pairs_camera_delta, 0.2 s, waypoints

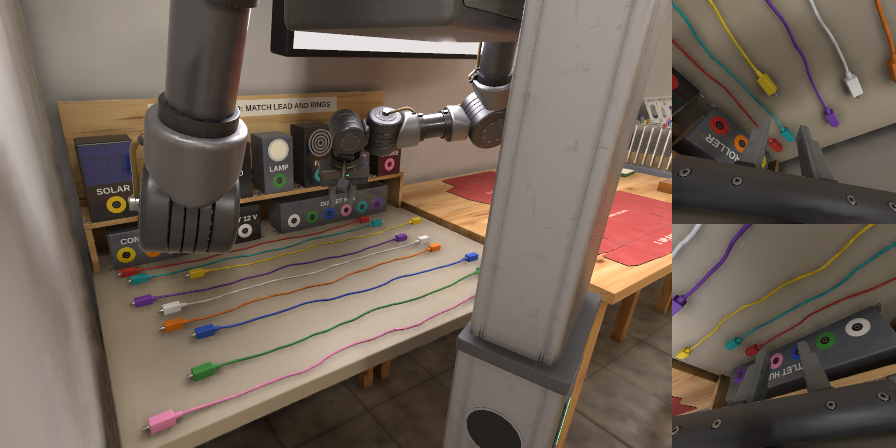R 13 -59 1036, -5 66 75, -98 9 -15, 34. L -313 36 806, -25 85 46, -28 39 -88, 33. Base. Camera 437, 2 -93 -38

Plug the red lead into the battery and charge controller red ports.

R: position x=+17 y=+0 z=+27 rotation rx=+1.2 ry=+6.3 rz=+3.0 | L: position x=-38 y=+12 z=+6 rotation rx=+4.8 ry=+7.6 rz=+1.6 | base forward=+0 left=+0 turn_left=+0.0
